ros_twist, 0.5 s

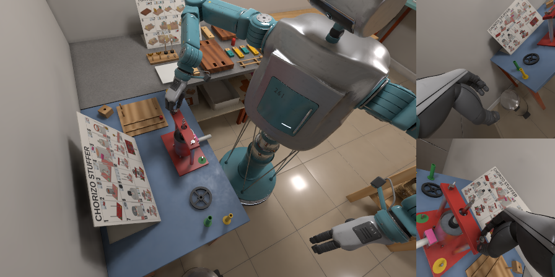R 410 -324 211, 0 0 -100, 99 12 0, 10, tips 10 29 124, 17 65 126, 6 44 73. L 450 333 301, 0 0 -100, -91 42 0, 52, tips 15 -13 124, 21 -80 125, 4 -80 125. Base. Camera 754 119 840, -45 -33 -83, -70 71 10

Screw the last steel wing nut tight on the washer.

right_twist: {linear: {x: -0.006, y: -0.009, z: 0.047}, angular: {x: 0.00, y: 0.01, z: 0.13}}
right_gripper: {position: 0.017}
right_thumb: {thumb_x: 0.004, thumb_y: -0.004, thumb_z: -0.001}
right_index: {index_x: 0.000, index_y: 0.002, index_z: -0.002}
right_middle: {middle_x: 0.000, middle_y: 0.000, middle_z: 0.000}
left_twist: {linear: {x: 0.000, y: 0.000, z: 0.000}, angular: {x: 0.00, y: 0.00, z: 0.00}}
left_gripper: {position: 0.052}
left_thumb: {thumb_x: 0.000, thumb_y: 0.000, thumb_z: 0.000}
left_index: {index_x: 0.000, index_y: 0.000, index_z: 0.000}
left_middle: {middle_x: 0.000, middle_y: 0.000, middle_z: 0.000}
cmd_vel: {linear: {x: 0.000, y: 0.000}, angular: {z: 0.000}}
